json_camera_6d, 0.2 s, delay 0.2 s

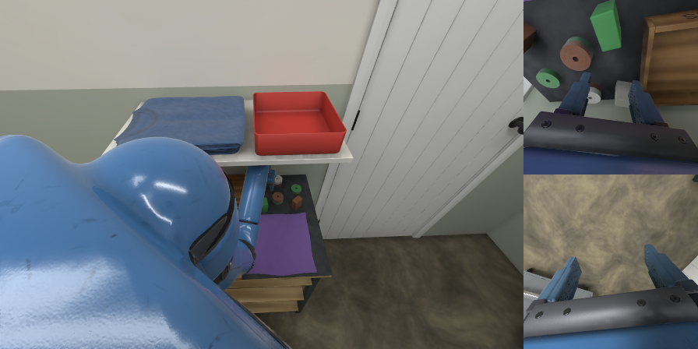R 627 610 500, 0 70 72, -62 -56 55, 94. L 12 50 918, 8 46 88, -96 -20 20, 57. Head 52 46. Camera 776, 0 -70 -72
{"right": {"position": [0.627, 0.610, 0.500], "rotation": [-0.783, 0.445, -0.434, -0.622, -0.561, 0.546], "gripper": 0.094}, "left": {"position": [0.012, 0.050, 0.918], "rotation": [-0.266, 0.865, -0.426, -0.960, -0.199, 0.196], "gripper": 0.057}, "head": [0.899, 0.799]}

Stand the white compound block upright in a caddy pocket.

{"right": {"position": [0.627, 0.610, 0.500], "rotation": [-0.783, 0.446, -0.435, -0.622, -0.561, 0.546], "gripper": 0.094}, "left": {"position": [0.002, 0.025, 0.945], "rotation": [-0.239, 0.870, -0.432, -0.968, -0.178, 0.176], "gripper": 0.050}, "head": [0.896, 0.800]}
